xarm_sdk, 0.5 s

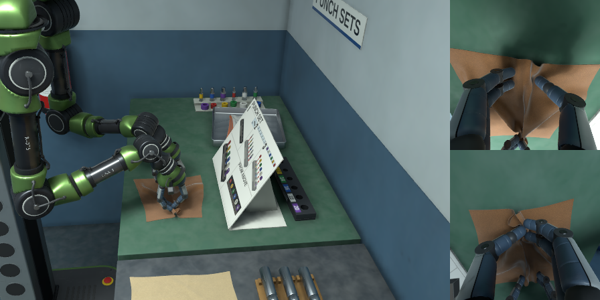R 426 -115 852, 0 0 -100, -100 -2 0, 0, tips 0 -7 143, 12 6 144, -12 6 144. L 422 54 837, 1 0 -100, 100 3 1, 32, tips 0 25 146, 12 -24 146, -12 -24 146. Base. Camera 380 -1304 1798, 15 84 -52, 99 -15 4
right.set_servo_cartesian([426.0, -114.6, 851.9, 179.8, -0.1, -89.1])
right.set_gripper_position(0)
right.move_thumb(0.0, -7.2, 142.5)
right.move_index(11.5, 6.0, 144.3)
right.move_middle(-11.5, 5.8, 144.3)
left.set_servo_cartesian([422.4, 54.3, 837.0, 179.6, 0.1, 91.6])
left.set_gripper_position(217)
left.move_thumb(0.0, 25.1, 145.5)
left.move_index(11.5, -24.0, 146.1)
left.move_middle(-11.5, -24.4, 146.3)
base.move(0.0, 0.0, 0.0)

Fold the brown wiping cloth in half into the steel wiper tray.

right.set_servo_cartesian([426.6, -114.6, 851.8, 179.7, -0.1, -89.1])
right.move_thumb(0.0, 8.7, 134.2)
right.move_index(11.5, -6.9, 138.3)
right.move_middle(-11.5, -5.5, 139.1)
left.set_servo_cartesian([422.1, 55.2, 833.9, 179.9, 0.0, 92.2])
left.move_thumb(0.0, 25.7, 144.8)
left.move_index(11.5, -24.7, 146.3)
left.move_middle(-11.5, -23.2, 146.7)
